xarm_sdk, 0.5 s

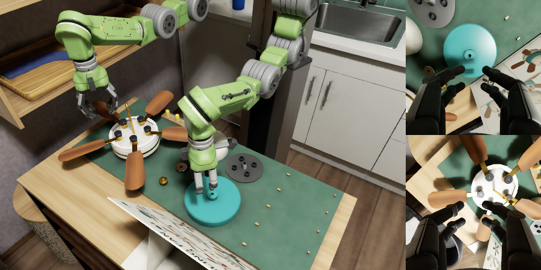R 655 -8 222, 0 0 -100, -96 27 0, 32, tips 18 -24 147, 18 24 146, -18 24 147, -18 -24 146. L 534 349 140, 0 0 -100, 40 92 0, 31, tips 19 23 146, 18 -23 147, -18 -24 147, -18 23 146. Base. Camera 812 760 786, -41 -59 -69, -81 59 -3
right.set_servo_cartesian([655.1, -7.7, 221.6, 180.0, 0.0, -105.5])
right.set_gripper_position(216)
right.move_thumb(18.5, -24.2, 146.5)
right.move_index(18.4, 23.9, 146.3)
right.move_middle(-18.4, 24.4, 146.5)
right.move_ring(-18.4, -24.1, 146.4)
left.set_servo_cartesian([533.7, 349.0, 139.6, -179.9, -0.2, 156.4])
left.set_gripper_position(207)
left.move_thumb(18.8, 23.4, 146.4)
left.move_index(18.4, -23.3, 146.8)
left.move_middle(-18.4, -23.8, 146.7)
left.move_ring(-18.4, 22.8, 146.4)
base.move(0.0, 0.0, 0.0)

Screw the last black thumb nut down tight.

right.set_servo_cartesian([642.3, 5.7, 128.5, 179.9, -0.3, -122.9])
right.set_gripper_position(215)
right.move_thumb(18.5, -24.9, 146.5)
right.move_index(18.4, 23.7, 146.4)
right.move_middle(-18.4, 24.8, 146.6)
right.move_ring(-18.4, -24.3, 146.3)
left.set_servo_cartesian([533.8, 349.0, 139.6, -179.9, -0.2, 156.4])
left.set_gripper_position(211)
left.move_thumb(18.8, 24.0, 147.1)
left.move_index(18.4, -23.4, 146.7)
left.move_middle(-18.4, -23.5, 146.7)
left.move_ring(-18.4, 23.2, 146.5)
